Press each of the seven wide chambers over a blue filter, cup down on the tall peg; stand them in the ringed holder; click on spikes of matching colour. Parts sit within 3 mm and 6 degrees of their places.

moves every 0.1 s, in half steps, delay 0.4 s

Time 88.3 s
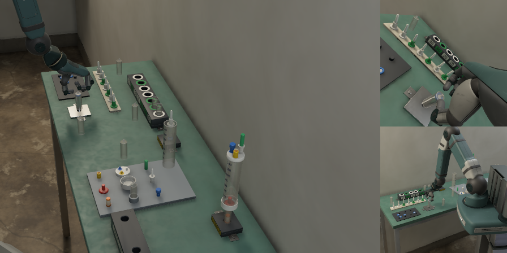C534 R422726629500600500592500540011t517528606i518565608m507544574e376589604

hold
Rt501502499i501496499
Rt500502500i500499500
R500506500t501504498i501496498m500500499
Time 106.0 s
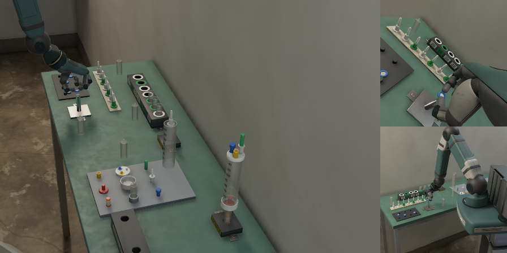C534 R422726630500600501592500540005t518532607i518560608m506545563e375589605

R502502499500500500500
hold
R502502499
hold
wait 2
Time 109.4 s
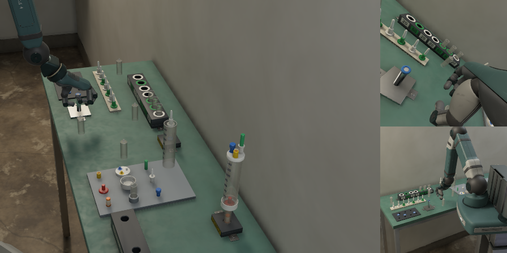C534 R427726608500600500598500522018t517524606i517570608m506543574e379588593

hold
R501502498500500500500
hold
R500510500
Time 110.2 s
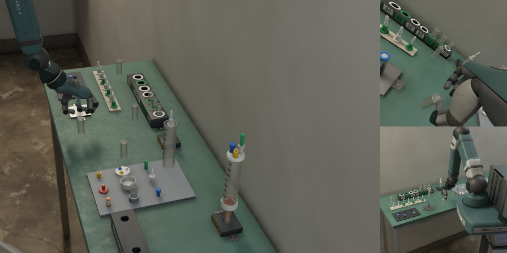C534 R429727598500600500599500513018t517524607i517570608m506543574e381589588

hold
hold
hold
Rt500505500i500495500
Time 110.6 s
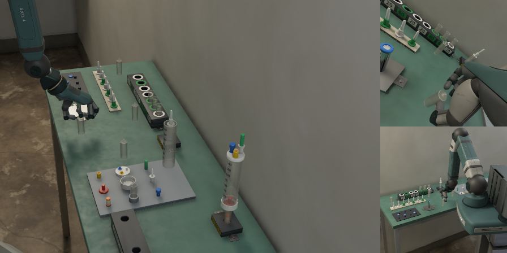C534 R429734598500600500599500513018t517524607i517570608m506543574e385594588

hold
Ri500495500
Ri501495500
Ri501495500
Rt501502500i501494500
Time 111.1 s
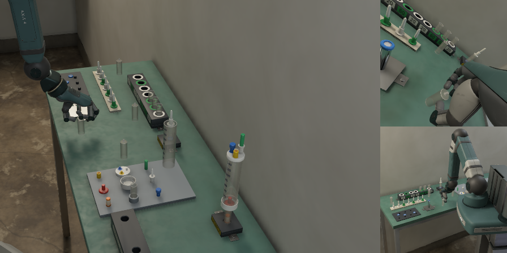C534 R430734598500600500599500513017t517525606i517570608m506543574e386595588

Rt500499499i500499499
Rt500502498i500498498m500500497
Rt500505498i500496497
Rm500500497
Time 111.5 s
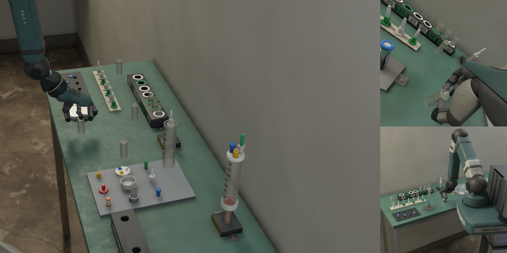C534 R430734598500600500599500513009t517529607i518563608m506543574e386595588

R501492502t501505498i501494498m500500497
R501474502t501505498m500500497
R499450511500496500500m500500497
R493430529500492500500i501493497m500500497
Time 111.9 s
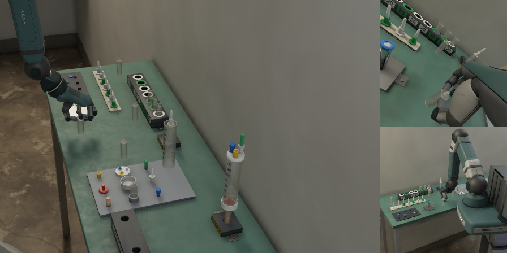C534 R430734598500600500599500513008t517530606i518561608m506544572e386595588

R489424551500486500500
R485434575500482500500m500500497
R482452592501478502500
R479468603501474502500m500500497
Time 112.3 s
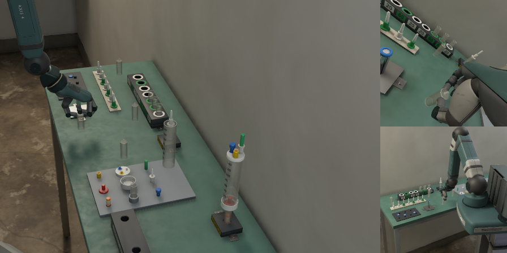C534 R430729599500600500599500514007t518531606i518562608m506544569e382591588

R481484597500476500500
R485498579500482500500
R488506553501488502500t499504498m500501499
R493506527
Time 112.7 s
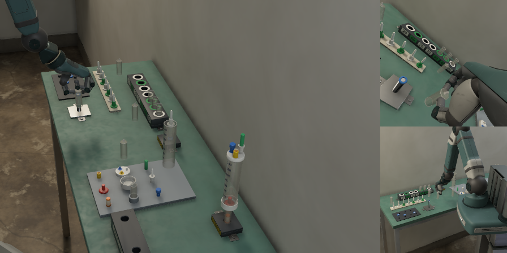C534 R426715612500600500597500526007t518531606i518562608m507544565e370580593

hold
R501502504502500499500
hold
R501502502
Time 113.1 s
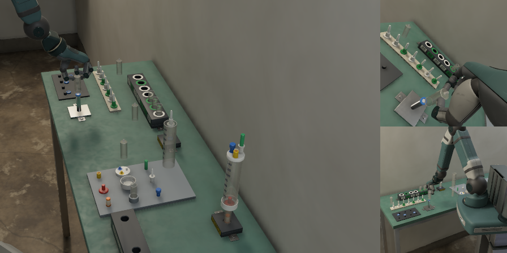C534 R423713627500600500592501539007t518531607i518562608m507544563e366579599

R500506500t501508496i502490495m500500501
R502512499499498498500t501513493i503486492
R502518501i503485492
R502520501t501514493i503484492
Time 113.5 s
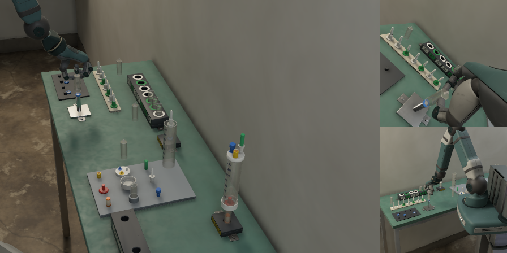C534 R423713629500600500592500539008t517531607i518562608m506545563e367580600

R502524501m500500499
R500528500
R500540500
R500552500
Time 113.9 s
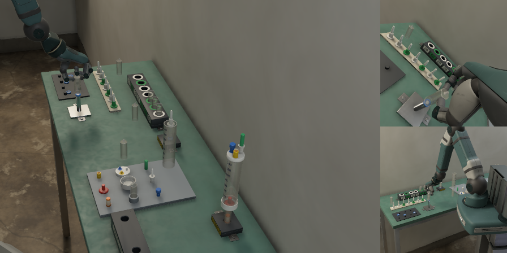C534 R423715629500600500592500540008t518531606i518562608m506545563e368581601

R500554500
R500544500
R500530500t501507497i499491496
Rt500499500i500499500
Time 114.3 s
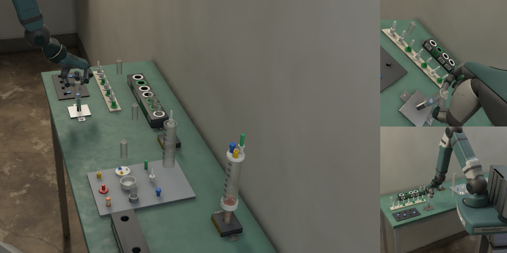C534 R423719629501600500592500540007t517531607i521561609m506545563e372585603

Rt500498500i501502500
Rt500496500i501504500
Rt499494500i499508499m500499503
Rt500494500i498506499m500499506
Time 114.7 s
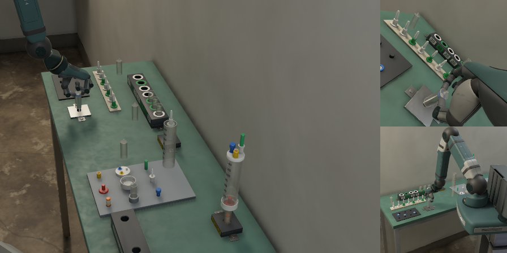C534 R423730629500600500592500540007t517531607i520561609m506545563e378592605

Rt500499500i497503499m500500507
Ri498500499m500500506
R502494499m500500506
R501478502i499499500
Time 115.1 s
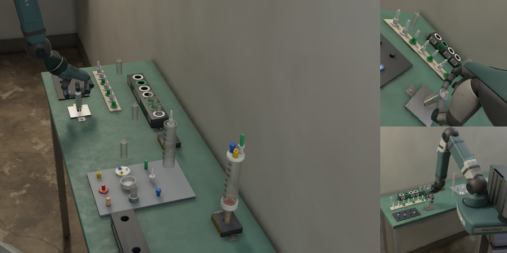C534 R423730629501600500592499540012t517528607i521564609m506545563e378592605

R501474502501502502500t501505499i500495500
hold
Ri501495500
Ri500495500
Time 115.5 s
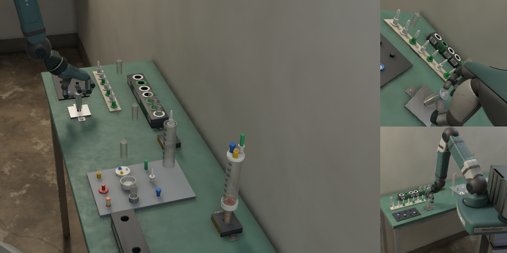C534 R423729628501600500592500540016t517525607i518569608m506544572e378592605

Rt500501500i500495500
Rt500502501i500497500
Rt500503501
Rt500501500
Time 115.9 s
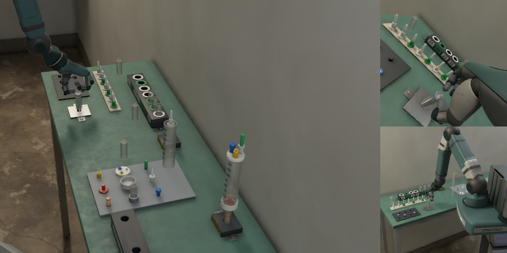C534 R423726629500600500592500539009t517530606i518564608m507544574e376589604

Rt501502498i501496498m500500499
Rt500502500i500499500m500500501
R500506500t500504498i500496498m500500499
R500512500t500501501i500502501m500500501
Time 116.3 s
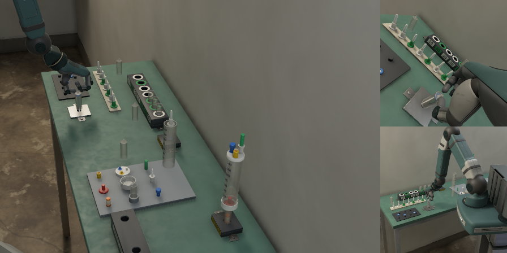C534 R423726629500600500592500539005t517532607i518560608m507544574e376589604

R500518500
R498520501t500499501
R498522499i499502501
R498530499i499502502
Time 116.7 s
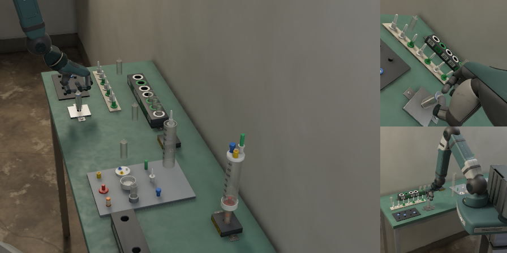C534 R423726629500600500592500540002t518534606i518558607m507543574e376589604

R498532501t500497503
Rt500498503i499502503
R500528500t501502501i500499501m500500498
Rt501507499i500495500m500500497
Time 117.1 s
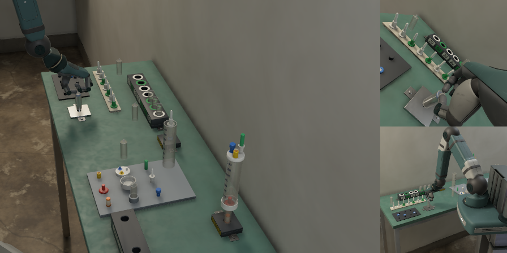C534 R423728629501600501592499539000t518536605i519558606m507543574e377591605

Rt502510497i501492498m500500497
R500516500t501506499i500495500
R502498499t501497502i499503502m500500501
R504488501507512504500t500491503i498511504m500500502
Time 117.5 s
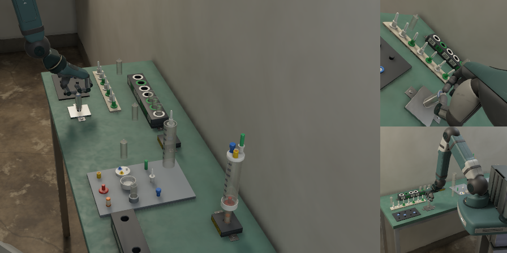C534 R422728629501600501592499539000t517537603i519558604m507543574e378591605

R504486499522530504500t499486504i498514503
R499490498535546505500t499488503m499500502
R497494497543554505500t499492502
R499500498549556503500t500496500m500500501
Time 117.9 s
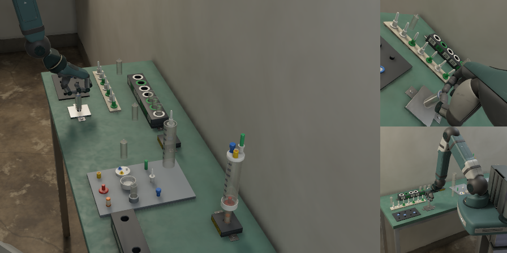C534 R422728629500600501592500539000t518539603i519556605m507543571e377591605

R501504498551554498500
R501508498554550493500
R500512500557546490500
R500520500561540487500
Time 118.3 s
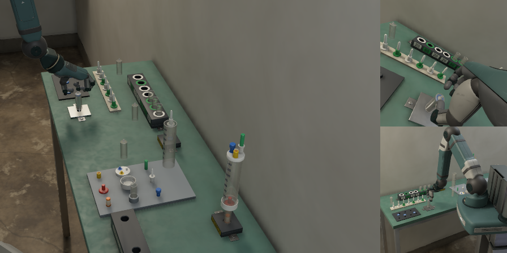C534 R422726629499598518599498517015t517526607i517569608m506543574e377590604

R498532501558534484500
R499546498546524485500t500502500i500499500
R499560498528514490500t500504499i500496499m500500497
R499560498513506494500t500501500i500499500m499500500
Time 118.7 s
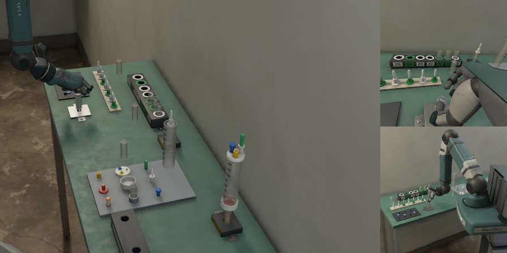C534 R423725630517581555597497474018t517524606i517570608m506543574e383597605

R499548498t500503499i500497499m500500498
R501530498t500503500i500496500m500500502
R502516499
Rt500503501i500496501
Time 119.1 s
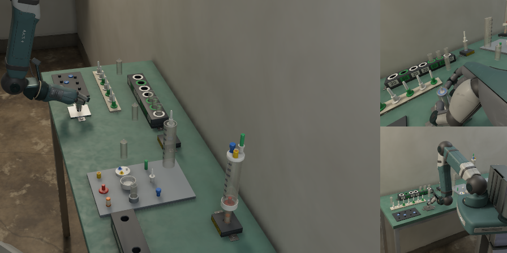C534 R423731631534559573590500457017t517524606i517569608m506543574e393618609

R500502500i500496501
Rt501503500i501495500
Rt500499499i500499499
Rt500501498i500498498m500500498
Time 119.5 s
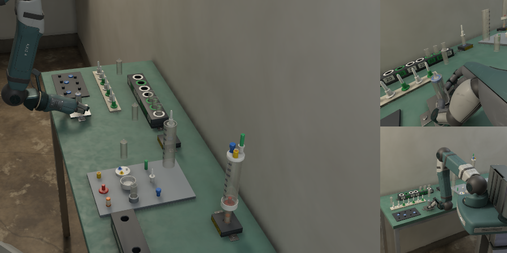C534 R423740630536556574590500456011t517528606i518565607m506543574e395627610

Rt500502498i500498498m500500497
Rt501504499i501497499m500500497
Rm500500497
Rt500503499m500500497
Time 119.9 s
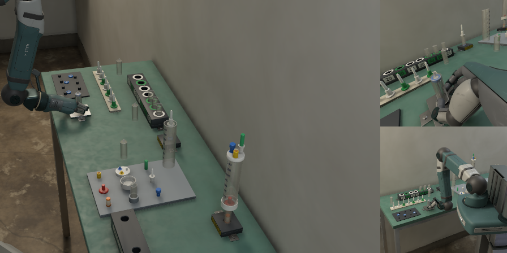C534 R423740630536556574590500456008t517530607i518562608m506543574e395627610

Ri500496499m500500497
Rm500500497
hold
Ri501495498m500500497
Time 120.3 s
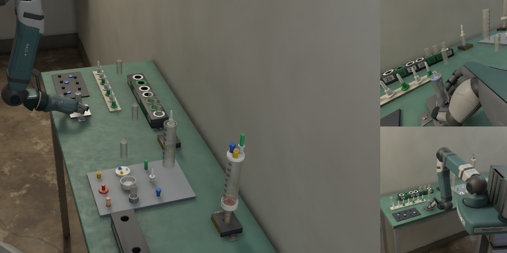C534 R423740630536556574590500456008t518530606i518562608m506543571e395627610

hold
R501502502
Rm500501499
hold
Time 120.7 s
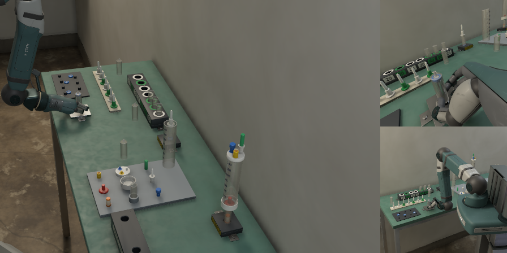C534 R423740630536556574590500456008t518531606i518562608m506543567e395627610

hold
R502488499
R502472499
R500456500
R501446502
R501448502
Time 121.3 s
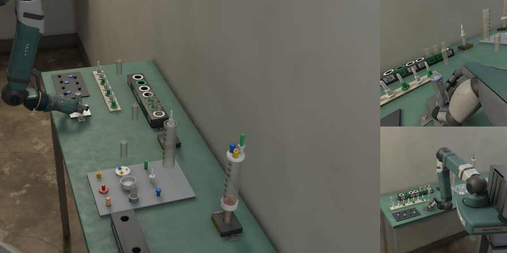C534 R423740631536556574590500456008t518531606i518562608m506544565e395627610

R500458500
R496474493500502500500
R494488485
R490500480502504499500
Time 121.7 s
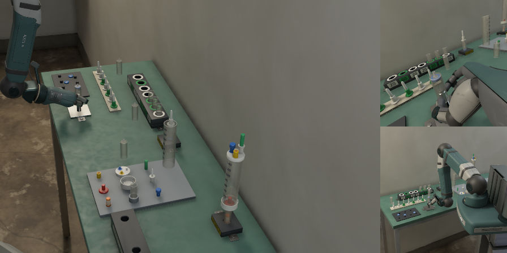C534 R423733630536556574590500456008t518531606i518562608m506544565e393618609

R490508480502504499500
R494516487
R501518498
R508512512500498500500
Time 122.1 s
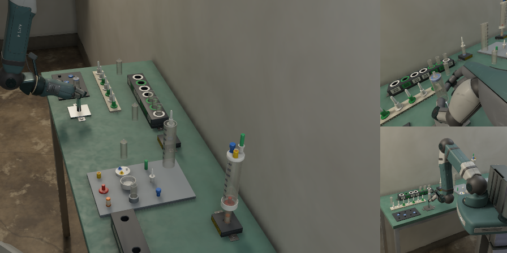C534 R422725629537556574589500455008t518531606i518562608m506544565e391611607

R513502523500496500500
R516498529500494500500
R517500531498494501500
R516504529
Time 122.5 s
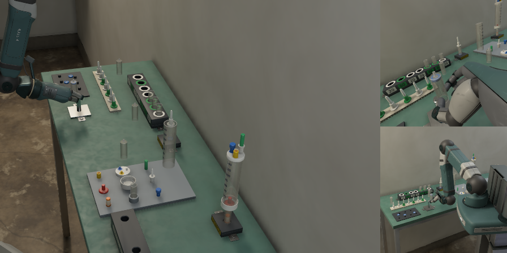C534 R421727626539556573588500453008t518531606i518562608m506544565e392614606

R515506523500496500500
R509508518
R506508513500498500500
R504510507
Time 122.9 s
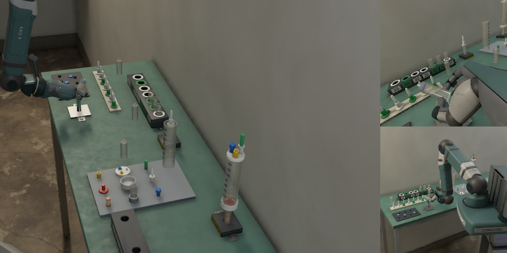C534 R423726631536556575590500456008t518531606i518562608m506544565e391613608

R504508505
R504498505
R502486508500498500500
R501488504
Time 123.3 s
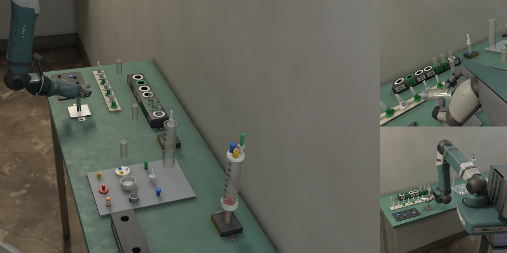C534 R425727635535556575591500458008t518531606i518562608m506544565e390613610

R501496502500500500500
hold
hold
R522492506484492494500
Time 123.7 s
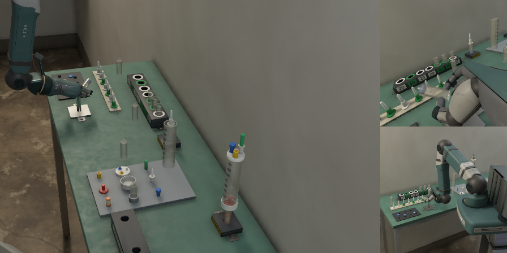C534 R426727636534556576591500459008t518531606i518562608m506544565e390612610

R545482512468484488500
R563478518452476482500
R570482520442470477500
R569486523437466474500
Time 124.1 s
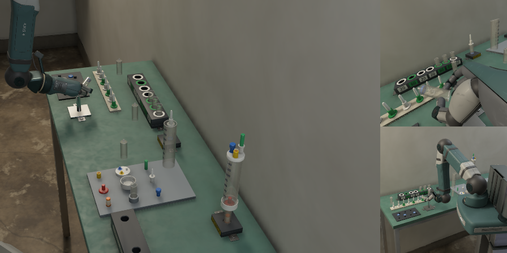C534 R426726636534556576591500459008t518531606i518562608m506544565e390612610

R564488522435464474500
R560490521437464476500
R557494519437464476500
R555496518437462476500
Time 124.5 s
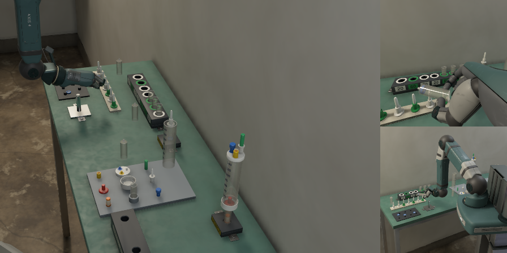C534 R437723639531573560595479477008t518531606i518562608m506544565e387605608

R555498518437462474500
R555498520437460474500
R553500520439462475500
R555502520439462475500
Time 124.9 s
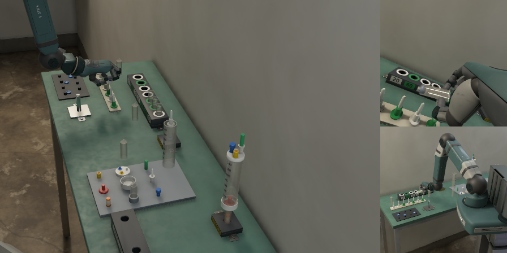C534 R450721642534589531590460516008t518531606i518562608m506544565e385602608

R557506519439460473500
R562508520439460473500
R566510519441462475500
R561510516450468478500
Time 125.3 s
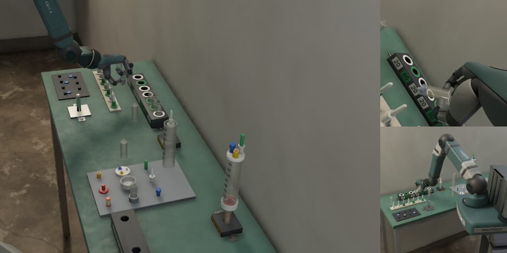C534 R460720644544590505575461553008t518531606i518562608m506544565e385603609

R547510514465476485500t500501500i501495498
R527506509481488491500
R509504504493496496500
hold
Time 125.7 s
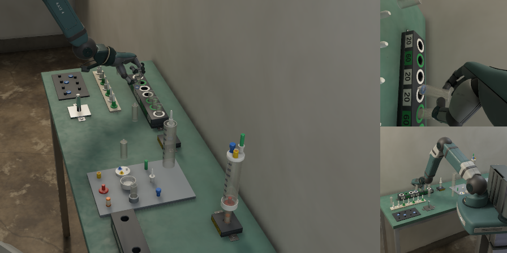C534 R475721648564575480547484587008t518531606i518562608m506544565e388610611

R500502500500500500500
hold
R501508502498498499500
R501514502495496497500
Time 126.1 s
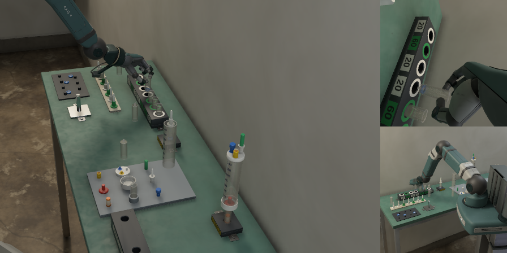C534 R482722649571566475536496593008t518530607i518562608m506544565e390614612

R501518502
R500520500
R500524500
R500524500
